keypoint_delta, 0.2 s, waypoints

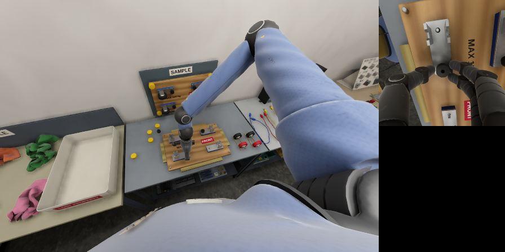R -20 797 381, 0 100 1, -8 -1 100, 28, tips 0 -26 177, 15 25 178, -15 25 178. Camera 860, 0 79 61, 100 0 0

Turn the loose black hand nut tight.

R500500500499500504500500495t500502500i500498500m500498500
